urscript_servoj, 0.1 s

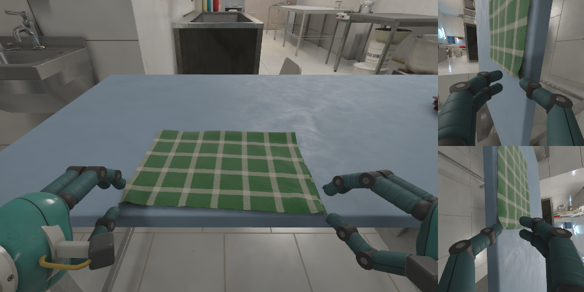R joints 2 54 -39 129 -11 -31 66, 387 -161 838, 80 44 -41, 46 -1 89, 26, tips 0 -22 146, 12 21 147, -12 21 147. L joints 60 53 -105 131 -22 -85 116, 401 152 834, 88 -12 -46, -47 0 -88, 26, tips 0 22 146, 12 -21 146, -12 -21 147. Torso joints 489. Base. Head 0 34. Camera 197 0 1065, 82 0 -57, 0 -100 0
servoj([0.0343, 0.9360, -0.6753, 2.2544, -0.1989, -0.5494, 1.1584]) # right
rq_move(203) # right
set_thumb([0.000, -0.022, 0.146]) # right
set_index([0.012, 0.021, 0.147]) # right
set_middle([-0.012, 0.021, 0.147]) # right
servoj([1.0489, 0.9316, -1.8366, 2.2878, -0.3859, -1.4880, 2.0324]) # left
rq_move(203) # left
set_thumb([0.000, 0.022, 0.146]) # left
set_index([0.012, -0.021, 0.146]) # left
set_middle([-0.012, -0.021, 0.147]) # left
set_torso([0.489])
set_base([0.000, 0.000, 0.0000])
set_head([-0.0002, 0.6006])

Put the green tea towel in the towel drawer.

servoj([0.0291, 0.9412, -0.6718, 2.2619, -0.1984, -0.5504, 1.1594]) # right
rq_move(201) # right
set_thumb([0.000, -0.023, 0.146]) # right
set_middle([-0.012, 0.020, 0.146]) # right
servoj([1.0488, 0.9372, -1.8368, 2.2976, -0.3872, -1.4920, 2.0300]) # left
rq_move(202) # left
